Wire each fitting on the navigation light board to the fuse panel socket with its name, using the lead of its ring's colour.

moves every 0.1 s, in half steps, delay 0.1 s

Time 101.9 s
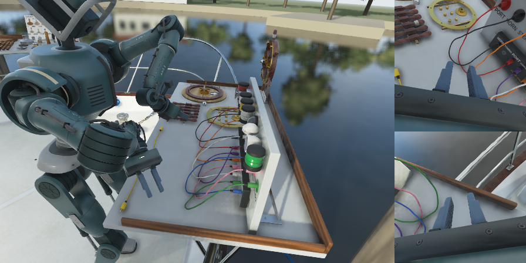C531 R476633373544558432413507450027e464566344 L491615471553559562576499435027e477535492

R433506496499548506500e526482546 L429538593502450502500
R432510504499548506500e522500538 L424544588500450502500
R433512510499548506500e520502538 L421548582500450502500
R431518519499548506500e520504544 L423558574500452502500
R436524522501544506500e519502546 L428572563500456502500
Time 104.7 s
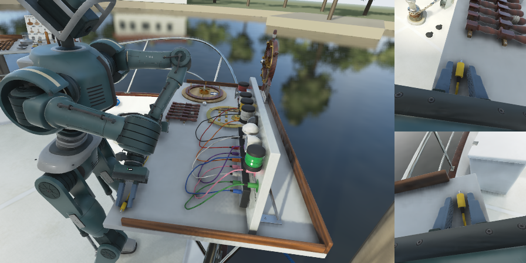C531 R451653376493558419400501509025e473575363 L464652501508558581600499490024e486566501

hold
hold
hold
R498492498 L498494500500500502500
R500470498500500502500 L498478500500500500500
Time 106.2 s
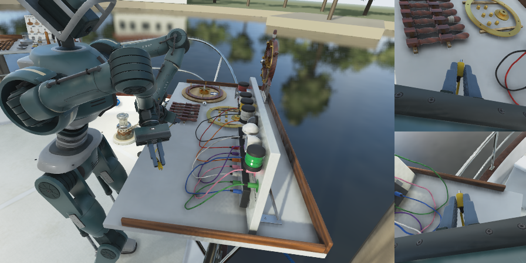C531 R484617394539559429412500452012e468538375 L488637496554558561577496436013e482546503

R586466582500448500500 L552492455498550498500e499500534
R583468588500448498500 L548492451498550498500e500508542
R579470593502450500500 L541492446496550498500e498514546
R573474595502450500500e501500514 L537494444496550498500e499516548
R570478598500450500500 L534494440496550498500e495520551
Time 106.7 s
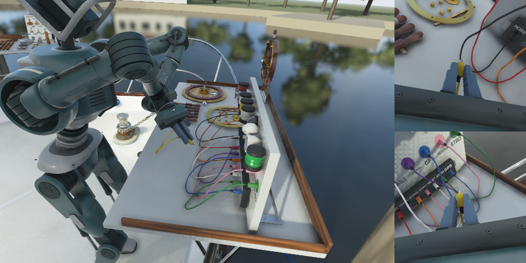C531 R505608418567559454443500418012e467534381 L500634483576558530541494409013e481548514

R566482602500450500500 L530496437496550498500e495522551
R566482606502448500500 L526498435496550498500e495522553
R564488606502450500500 L524498435496550498500e491526553
R568502582502460500500 L545504443498540498500e491540555
R574520543502476500500 L583514464498522498500e491560555
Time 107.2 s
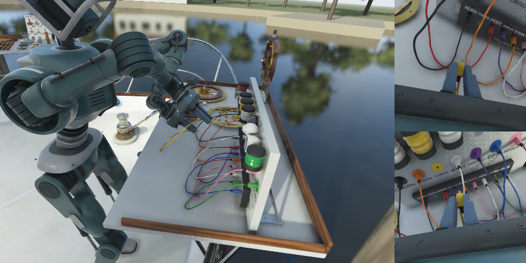C531 R522604445580558487484500401012e468537386 L508634467581558493497492400013e480555527

R579534508 L613522479498508500500e492572547
R580542494500498502500 L625526488e498560520
R567538492 L608522492e505532493
R547528491 L578514493
R527518493 L546508496500500500500
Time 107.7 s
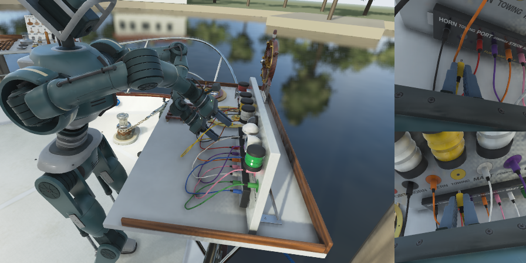C531 R542611447581559493491500400012e472546389 L536639462581557487490492401013e480567531

R512508497 L520504498
hold
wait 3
R500502498
hold
hold
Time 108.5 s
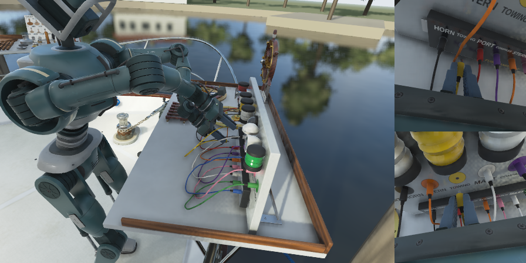C531 R544613447581559493491500400012e473547389 L540639462581558487490492401013e480567530

hold
R510502499 L514502501
R520502498500500498500 L528504499
R526502498 L534504497
R526500498 L532500497
R524498498 L528498497
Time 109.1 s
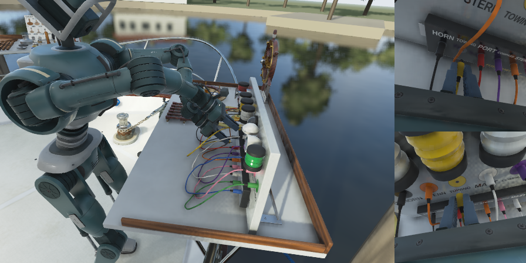C531 R548613446581558493491500400012e473549389 L545640462581558487490492401013e481568528

R522500498 L524498498
R522500500 L522500498
R522500500 L522500498
R524498498 L524500498
R530500497 L530500497
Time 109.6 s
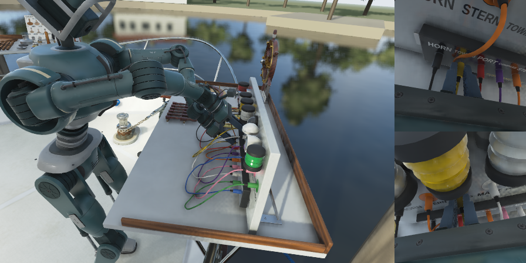C531 R553613446581559492491500400012e474551391 L550640461580558488491492401013e482568526

R532500497 L534500497
R536500497 L536500497
R532500497 L530500497
R526500498502498496500
R516500498 L520500498
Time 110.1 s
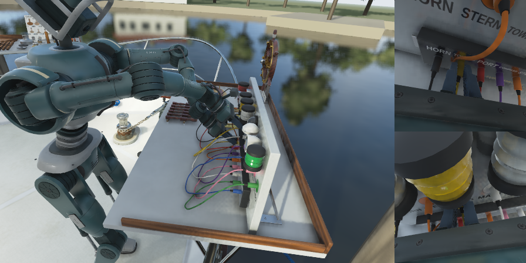C531 R554613446580560492490500400012e474553391 L551640461580559488491492401013e482568525

R506500499 L508500499
R500500500 L502500500
R496500500 L498500500
R494500501
hold
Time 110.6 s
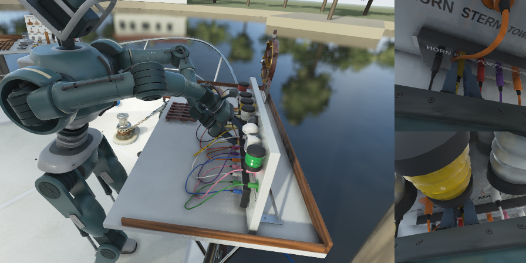C531 R554613446581558493491501400012e474552390 L551640461581558487491492401013e482568527

hold
L498500500
hold
R494500501500500502515 L498500500500500500514
hold
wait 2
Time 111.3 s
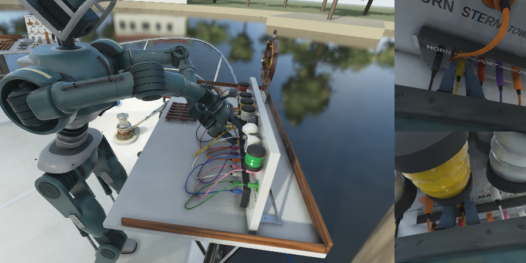C531 R554613446581558493491501400024e474551390 L551640461581558487490492401027e482568527

L500500500
hold
R492498501 L488496501
R478494502 L470494503
R458486504e491472495 L438490506
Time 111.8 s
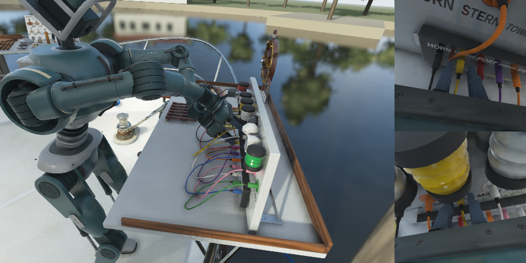C531 R552613446581559493491501400027e474550389 L548639461581558487490492401027e481568528

R434478508e487460491 L402486509e487486531
R418476508e485458489 L381482513e485486534
R412474508 L375482514e487492527
R416476504 L383476513
R417476496500500498500 L392462510500500498500
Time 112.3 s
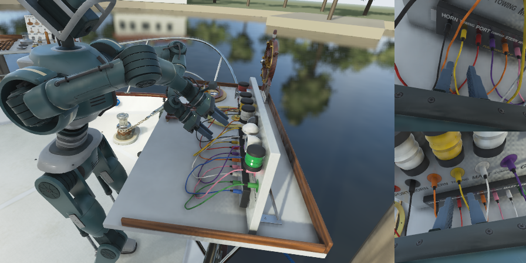C531 R531606448581558493491501400027e470539386 L519635464581558487490492401027e477565536

R426480463500502496500 L424446507502500496500
R440484421499502492500 L472430501505500491500
R455488390499500488500 L508426495507498487500
R462492377499500488500 L521426492505498485500
R468496376497500488500e458486402 L529430493505498487500e493456495
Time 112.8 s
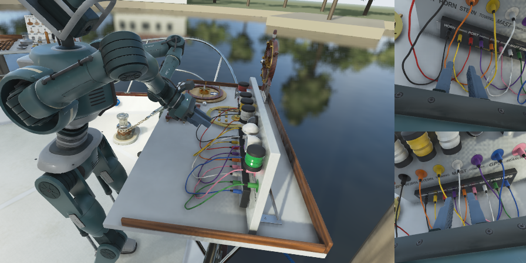C531 R517602427585551493491501400027e464532368 L511618464585551490490496401027e476557537

R476502376497502486500e454498398 L538432494505500487500e491456495
R490508394499502488500e464526401 L542444494505500487500
R505514427e480546420 L542460494503500492500
R512514461498500498500e491540451 L532476495
R509508485498500498500 L516490498
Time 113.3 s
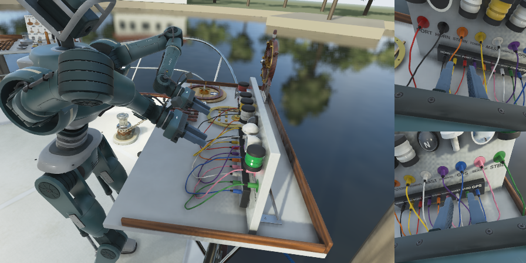C531 R515604403589544492491500400027e456538346 L521604463589544491490500400027e474549536

hold
hold
hold
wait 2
R502498502 L498502500
hold
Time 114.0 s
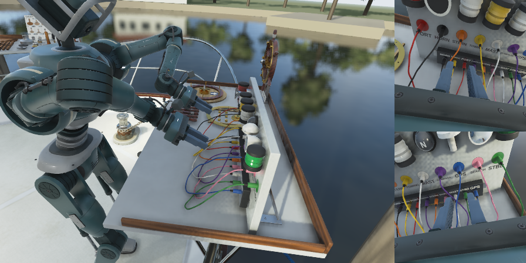C531 R515604403589544492491500400027e456539345 L521604463589544491490500400027e474549536

hold
hold
hold
hold
hold
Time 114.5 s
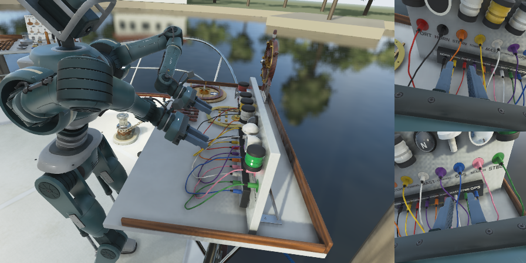C531 R516604403590544492491500400027e456539345 L521604463589544491490500400027e474549536

hold
hold
hold
hold
hold
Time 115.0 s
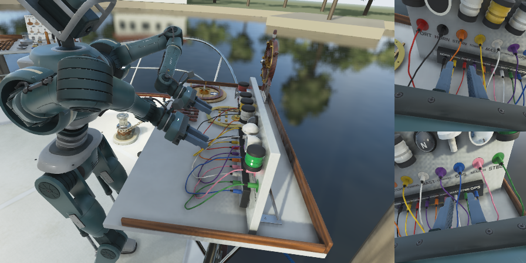C531 R515604403590544492491500400027e456539345 L521604463589544491490500400027e474549536

done
